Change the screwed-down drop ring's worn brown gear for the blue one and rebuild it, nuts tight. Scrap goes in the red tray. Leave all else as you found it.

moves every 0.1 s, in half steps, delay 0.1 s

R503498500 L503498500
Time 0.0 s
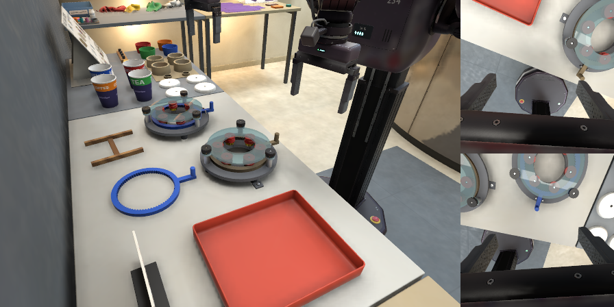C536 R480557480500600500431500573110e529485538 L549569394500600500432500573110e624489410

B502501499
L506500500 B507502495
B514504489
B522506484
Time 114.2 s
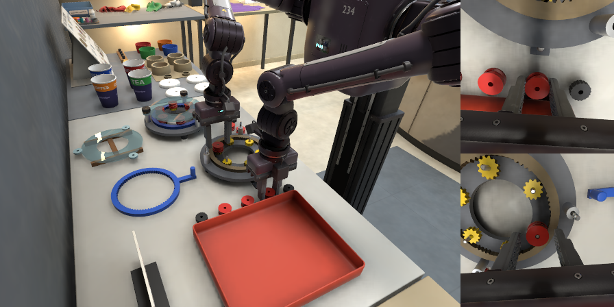C536 R493615419500600500410500457046e488515486 L525627380500600500590500543031e571520337

L501498502
R501500502
hold
hold
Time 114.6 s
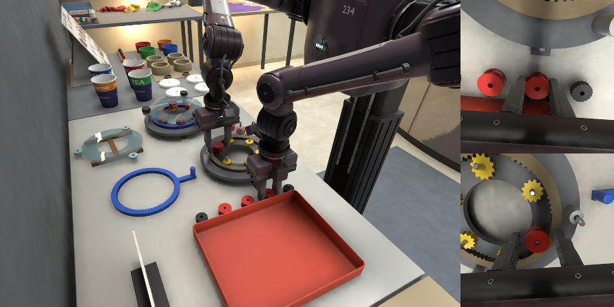C536 R493618419500600500410500457043e488516486 L525628380500600500590500543031e571520337

hold
hold
hold
R503482503e504486499 L501486502
R503456503 L501462502
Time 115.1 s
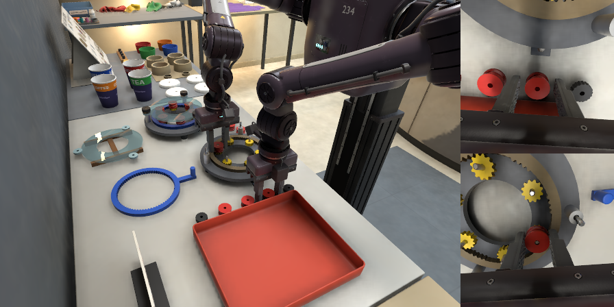C536 R492618419500600500410500457031e488516486 L525628380500600500590500543046e571520337

R485440507 L498438507498480501491
R455442515 L492422512500442500500e510470502
R427460522 L477426525500418500484e489474515
R410484526 L455448543499412498500e456486529
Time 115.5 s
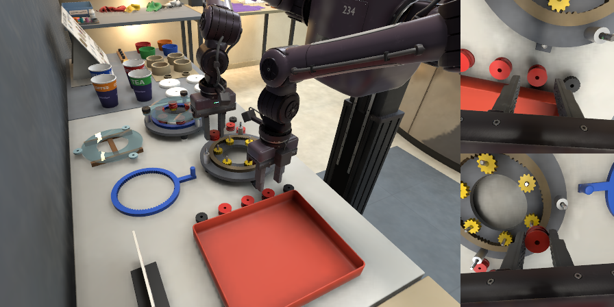C536 R488607420500600500410500457031e489510489 L524615381500600500579500561046e574515337

R404498529 L438472557500410497500e434494543
R402500530 L433490564502408499500e427490556
R409508529 L444496555500430500500e439494551
R417524525 L463498539498468501500e457502536
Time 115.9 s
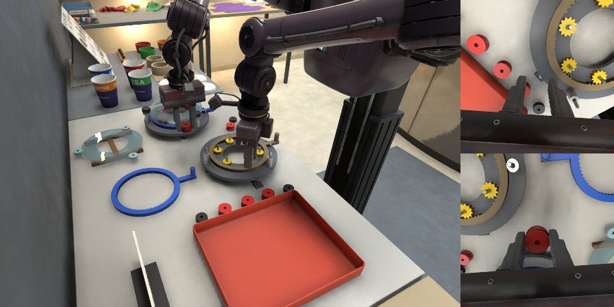C536 R467605426501600500410501457031e489510492 L512608392501600500522500598030e562512346

R437548519 L481498524
R465574508
R487578503
R497556500 L502500499
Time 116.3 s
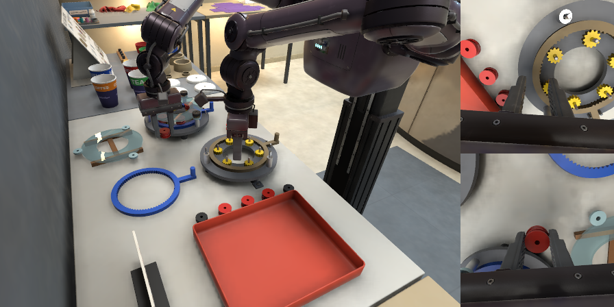C536 R452616430501600500410501457031e487517490 L506608398500600499508500600030e556512351

R503530500498500501500e495534494
R504510502
hold
hold
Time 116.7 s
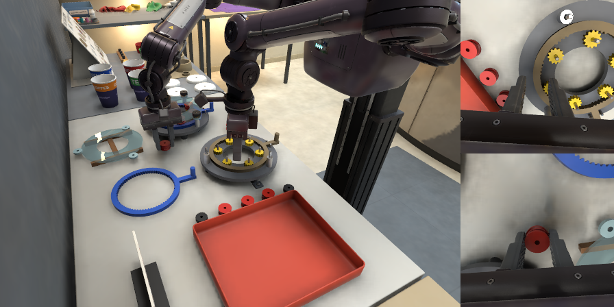C536 R452624430500600500410500457031e486523490 L506608398500600500508500600030e556512351

hold
hold
hold
R504498499 L504498499
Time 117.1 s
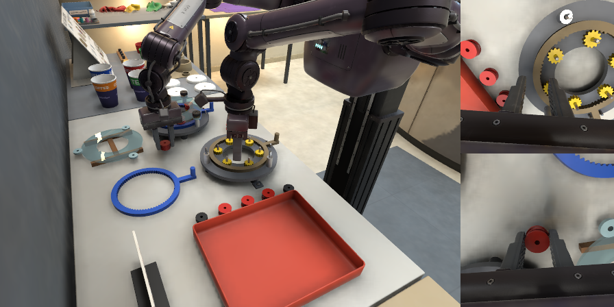C536 R452624430500600500410500457031e486523490 L506608398500600500508500600030e556512351

hold
hold
hold
R503512503 L502534499
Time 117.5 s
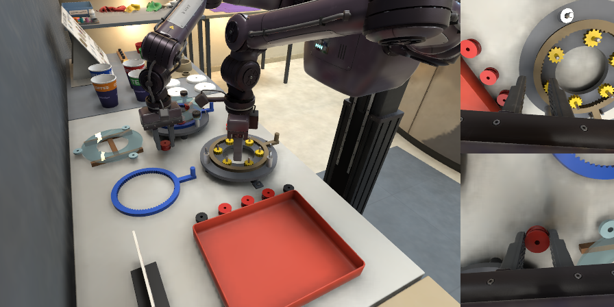C536 R452624430500600500410500457031e486523489 L506608398500600500508500600030e557512351

R503524503 L503568500
R503518500 L503562500
R502504499 L500534500501500502500
L503514500
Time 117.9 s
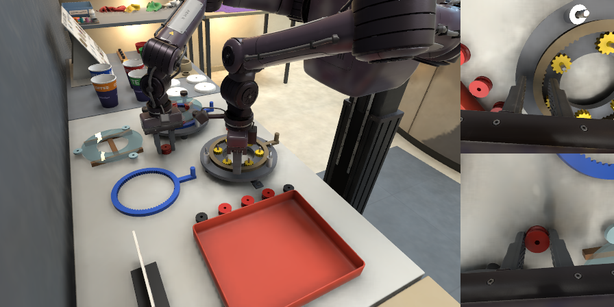C536 R452628430500600500410500457031e486525489 L506619398500600500508500600030e554518351

hold
R501498502
R501498502500500500515 L501498502500500500470
hold
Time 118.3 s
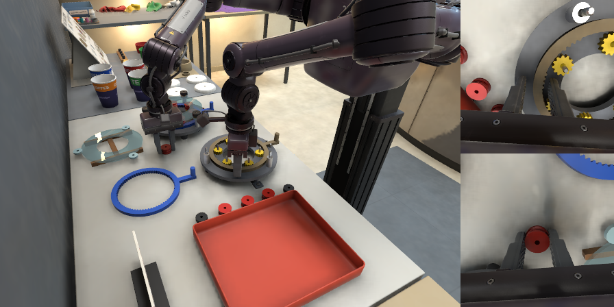C536 R452628430500600500410500457031e486525489 L506621398500600500508500600030e554519351

hold
hold
hold
hold
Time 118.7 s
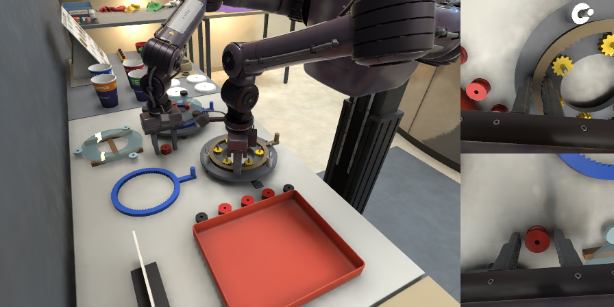C536 R452628430500600500410500457046e486525489 L506621398500600500508500600013e554519351

R501496502
R501476502 L503490500
R501456502 L503478500e501484504
R504466502 L501460502
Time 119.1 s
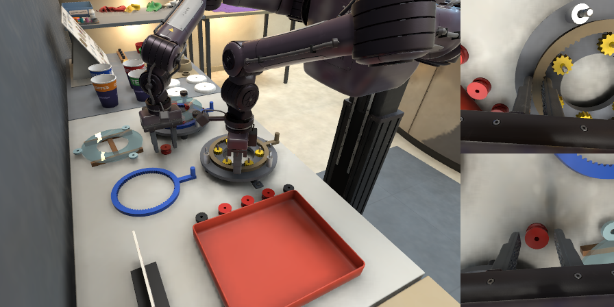C536 R452624430500600500410500457046e486524489 L506619398500600500508500600013e554519351

R506488500 L503448503
L503442500
L502446493
L502464456500510500500
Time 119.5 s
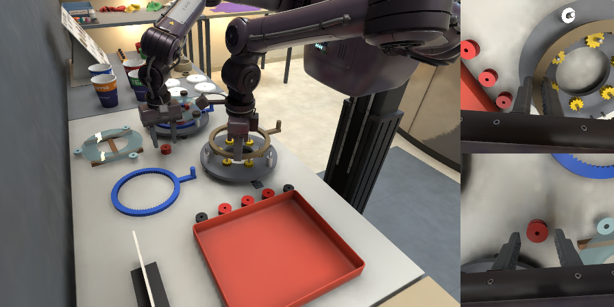C536 R452621430500600500410500457046e486522490 L506608397500600500508500600013e557513350

L503482419500522500500e539486472
R503498500 L503494404502526499500e542490470
L503498401500526500500e539496472
L504498402500524500500e536498475
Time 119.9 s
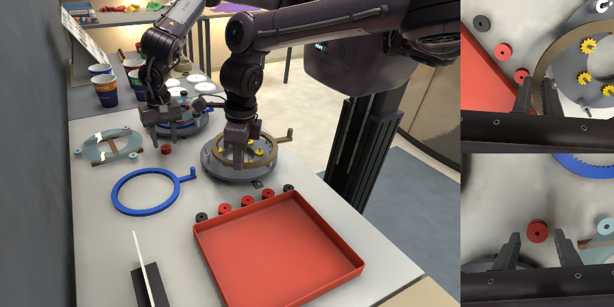C536 R452621430500600500410500457046e486522490 L506605380500600500524500597013e565510345

L504498402500524500500e534498479
L503498404500526500500
L503498404500526500500
L501498402498526501500
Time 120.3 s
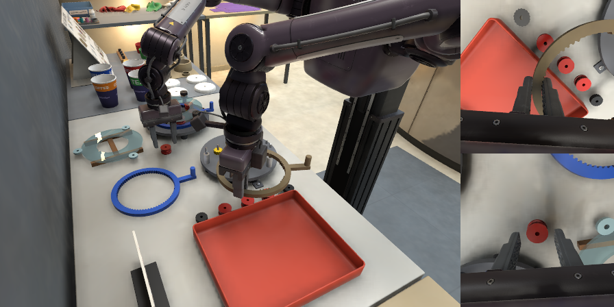C536 R452622430500600500410500457046e486522490 L506605358500600501543499590013e573509339

L501498402498526501500
L503498404500526500500
L504502405500524500500
L503526417500520500500e491528495
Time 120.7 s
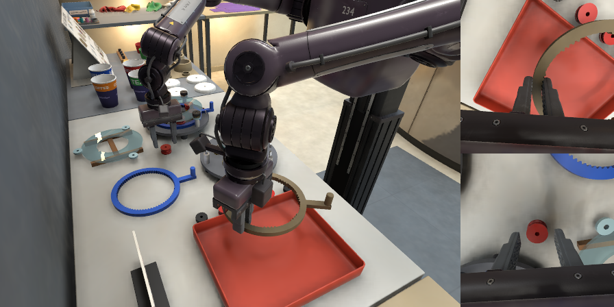C536 R452621430500600500410500457046e486522490 L506605335500600501560500580013e578510337

L503548435498514501500e481548493
L503548463e482546494
L501534489500502500500e483534499
L501516502
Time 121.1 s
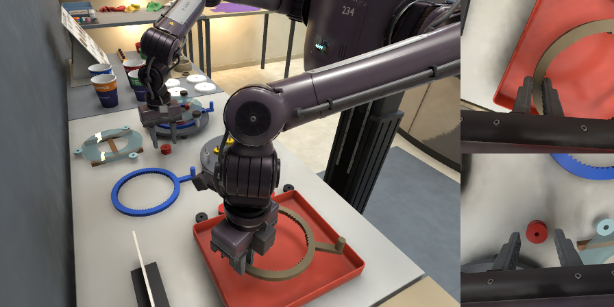C536 R452622429500600500410500457046e486522490 L507614323500600501567500574013e577517335

hold
L502498506
hold
hold
hold
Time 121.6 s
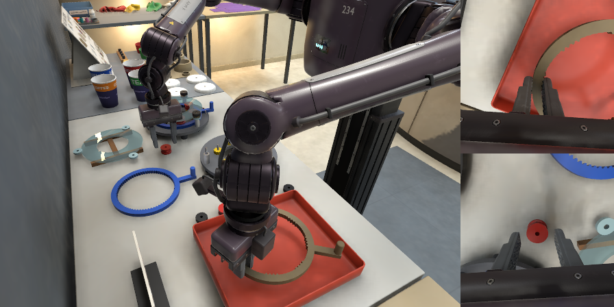C536 R452621430500600500410500457046e486522490 L507616323500600501567500574013e576519335

R501498504 L501496504
hold
L502496506
hold
hold
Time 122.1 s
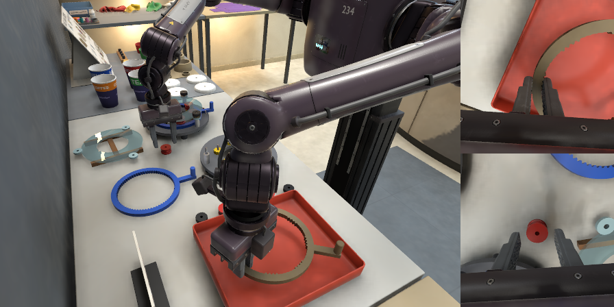C536 R452621430500600500410500457046e486522490 L507616323500600501567500574013e576519335

hold
L501528502499500498500
L501556502
L503552503e483544501
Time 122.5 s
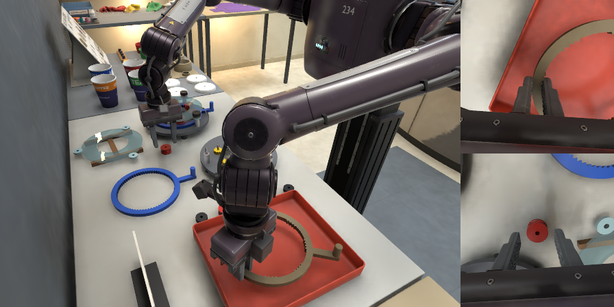C536 R452621430500600500410500457046e486522490 L507621323500600500567500574013e575521335

L503532503500500500517
L504514502
hold
hold
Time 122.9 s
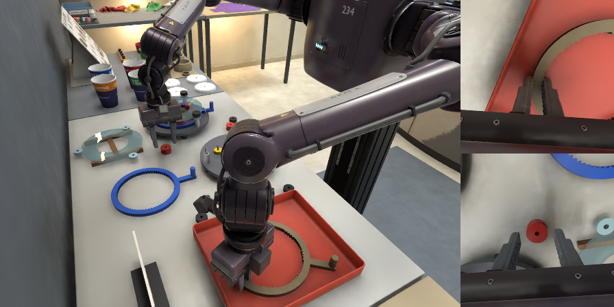C536 R452621430500600500410500457046e486522490 L507627323500600500567500574013e574526334

hold
hold
R503494503 L503492503
R503462503 L503460503
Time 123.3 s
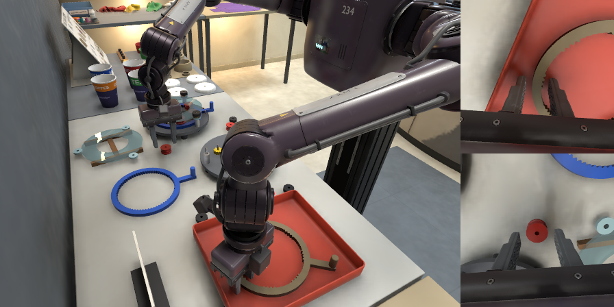C536 R452621430500600500410500457046e486522490 L507627323500600500567500574030e574527335

R500428503 L503426503
R501414504 L504418505
R504418505 L503428503
R503436503e512466493 L500434503
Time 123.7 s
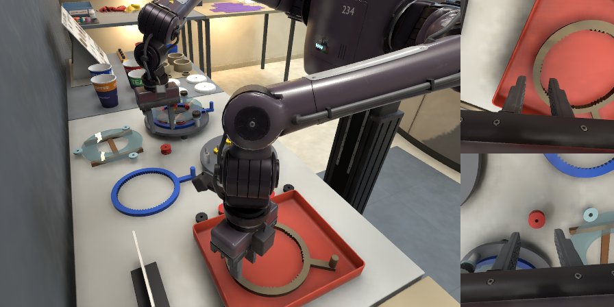C536 R452606430500600500410500457046e487515492 L507613323500600500567500574030e577521334

R503458503 L500438503
R501480502 L500446503e495474509
R501494502 L503460503
L503478503
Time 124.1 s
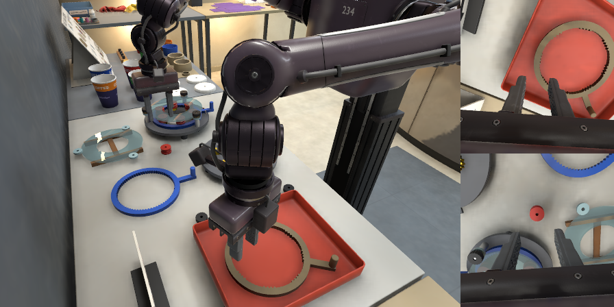C536 R452598430500600500410500457046e489509493 L506600323500600500567500574030e578515335

hold
hold
R503498503
hold
B506500500
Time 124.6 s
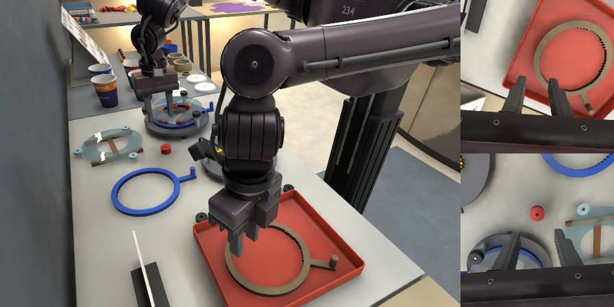C536 R452598430500600500410500457046e489509493 L507599323500600500567500574030e578514335

B516499500
B526499500
B532499500
B534499500
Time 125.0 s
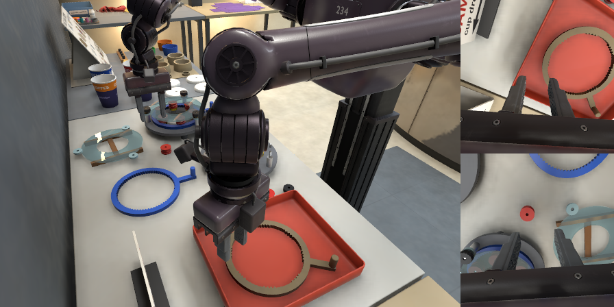C536 R445598427500600500410500457046e483509490 L499598320500600500567500574030e572514333

B531499500
B524499500
B514499500
hold
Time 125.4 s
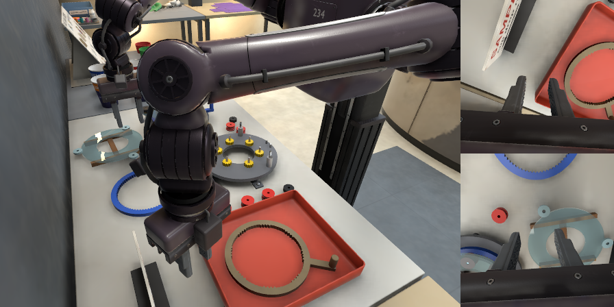C536 R432599421500600500410500457046e471509485 L487599315501600500567499574030e560514327

hold
hold
hold
hold
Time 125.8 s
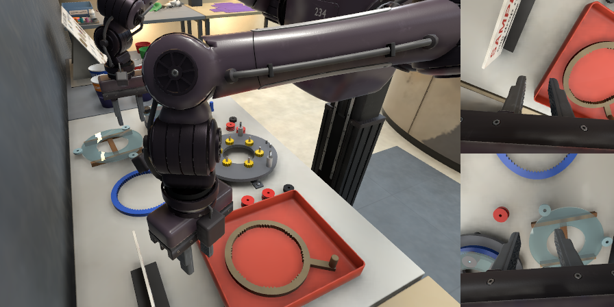C536 R433598422500600500410500457046e470509485 L488598315500600500567500574030e560514327

hold
hold
hold
R502502490500462500496
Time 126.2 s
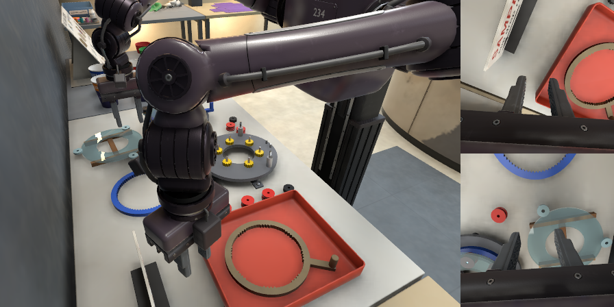C536 R433599422500600500410500457046e470509484 L487599315501600500567500574030e559514327

R501508476500422500491
R498510470498410501500
R498510470498410501487
R500510472500410500500
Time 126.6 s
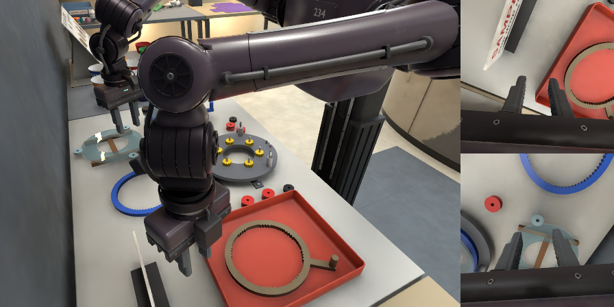C536 R432600416500600500446500416034e471508479 L487599315500600500567500574030e559514327

R500508472500410500497e508518457
R500508472498410501500e505524462
R501510473498410501500e508518460
R501510473500410500500e509522458
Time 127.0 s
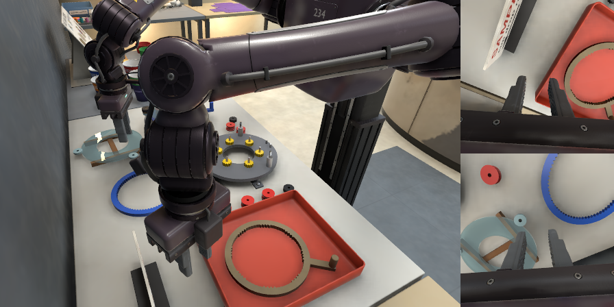C536 R432603409500600500513500401030e473510471 L487599315500600500567500574030e559514327

R500510472500410500500e511526457
R500510472500410500500e514526454
R499510474498418501500e514526454
R501510473498450501500e517528455
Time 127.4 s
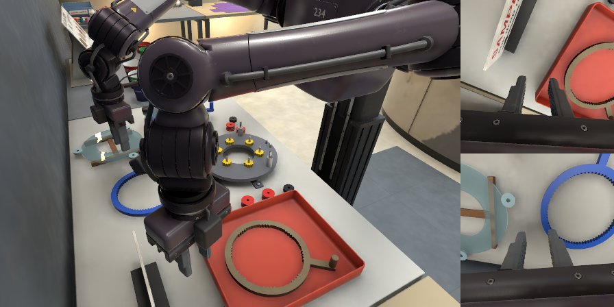C536 R431605402500600500573500432030e475514462 L487599315500600500567500574030e559514327

R501508473500482500500
R500504484
hold
L501498504
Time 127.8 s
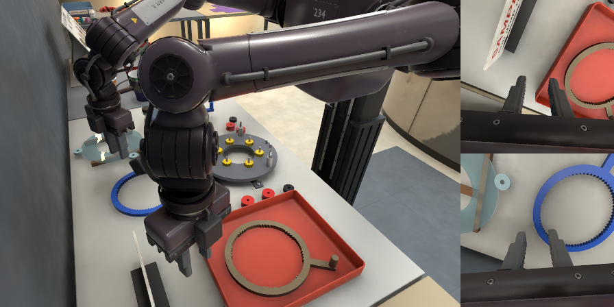C536 R431607396500600500583500444030e479518455 L487599315500600500567500574030e559514327

hold
hold
hold
R504500505
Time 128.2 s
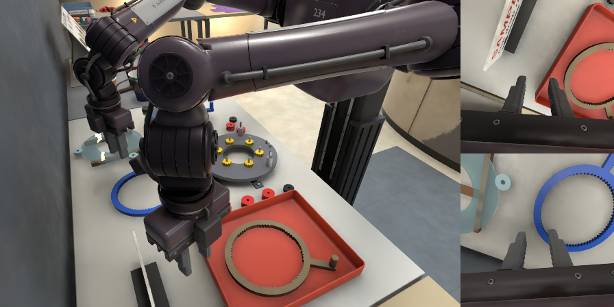C536 R431607397500600500582500443030e478518455 L487599315500600500567500574030e559514327

R505500506
hold
hold
hold
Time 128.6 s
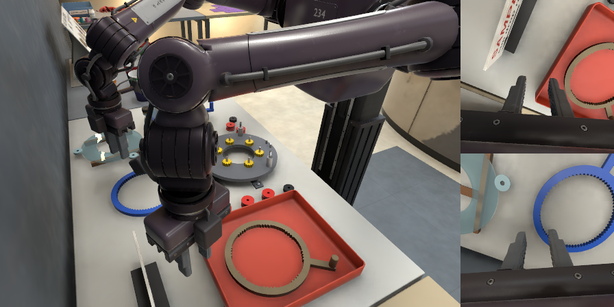C536 R431607397500600500582500443030e478518455 L487599315500600500567500574030e559514327

R501532504e496534493
R501566504498500501500e495560488
R501580504
R501574504
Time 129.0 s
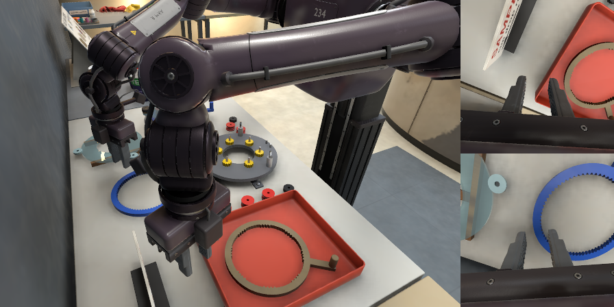C536 R431617397500600500582500443030e477524455 L487599315500600500567500574030e559514327

R504556505e506554482
R504534505
R504514505
hold
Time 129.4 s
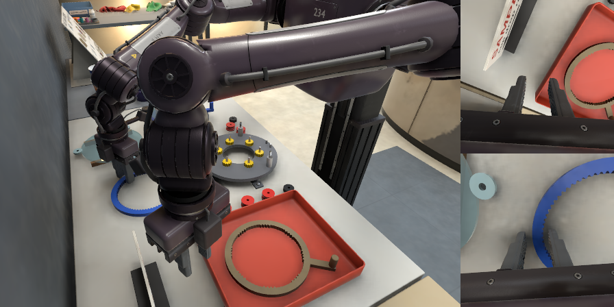C536 R431628397500600500582500443030e478533453 L487599315500600500567500574030e559514327

hold
R504498505500500500470
hold
hold
hold
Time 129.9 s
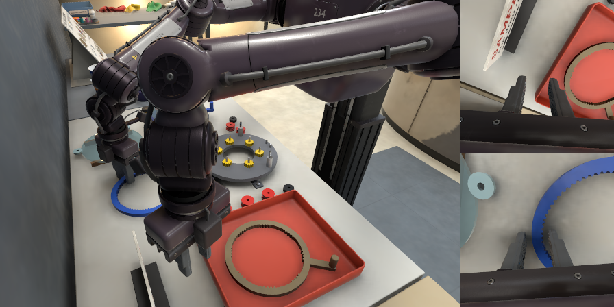C536 R431628397500600500582500443030e478534453 L487599315500600500567500574030e559514327

hold
hold
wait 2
R502496506
R502484506
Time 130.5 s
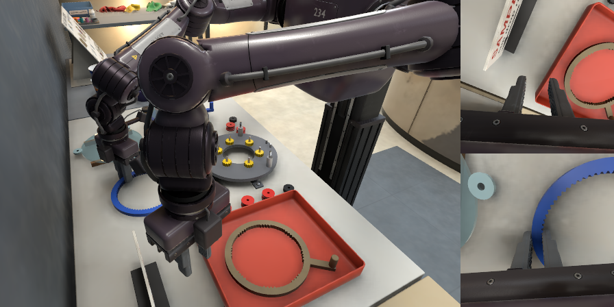C536 R431628397500600500582500443013e478534453 L487599315500600500567500574030e559514327

R504466505
R505436506
R506410508
R504400507
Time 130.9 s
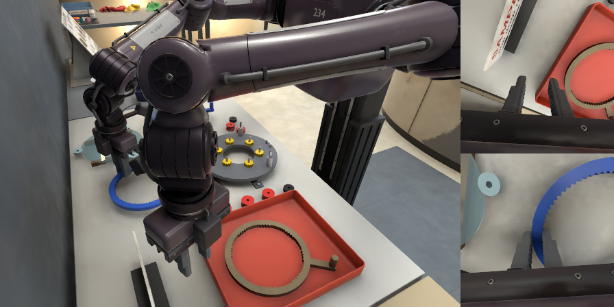C536 R430620397499600500582501443013e477528454 L487599315500600500567500574030e559514327

R505406506
R504430505
R504456505
R504478505
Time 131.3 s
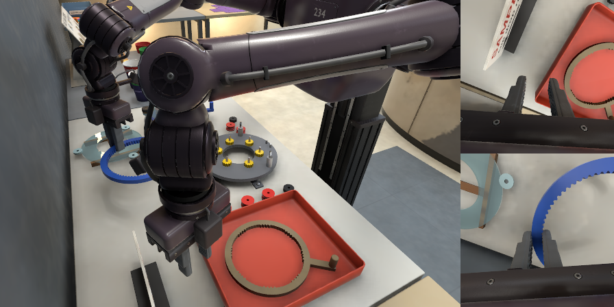C536 R431601397499600500582500443013e478517456 L487599315500600500567500574030e559514327

hold
hold
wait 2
R505500506
hold
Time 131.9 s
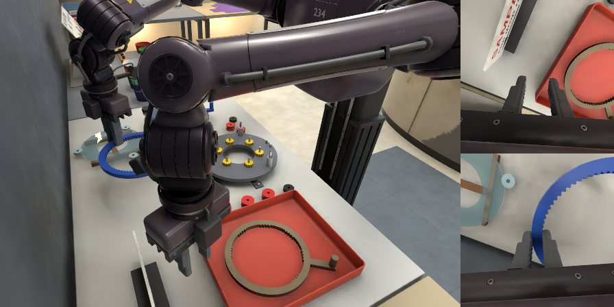C536 R431598397499600500582500443013e478516456 L487599315500600500567500574030e559514327

hold
hold
B495500500
B483500500
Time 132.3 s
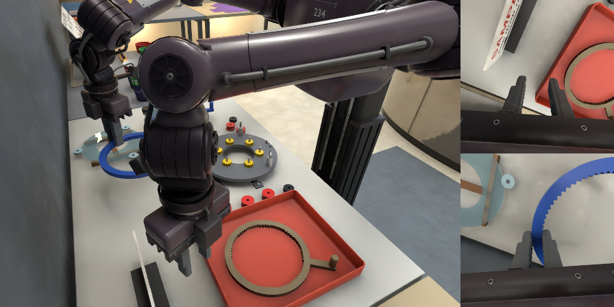C536 R431598397499600500582500443013e478516456 L487599315500600500567500574030e559514327

B468501499
B459501499
B459501499
R506498510 B469500500
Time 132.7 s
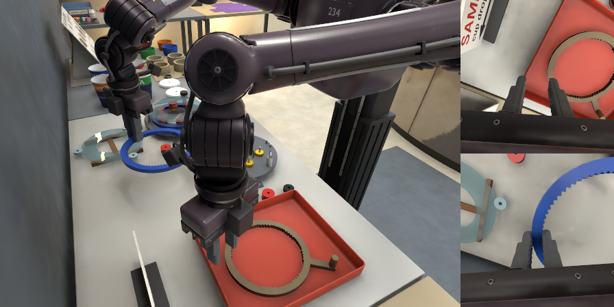C536 R444598403499600500582501443013e489515462 L501598321500600500567500574030e571514332

B486500500
hold
R488510495
R499500498
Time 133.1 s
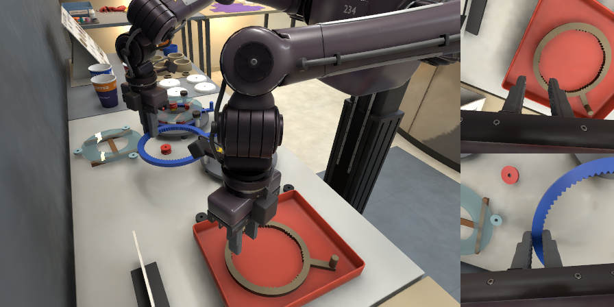C536 R449599406500600500582500443013e497517464 L505599324501600500567500574030e576514336

hold
hold
hold
hold
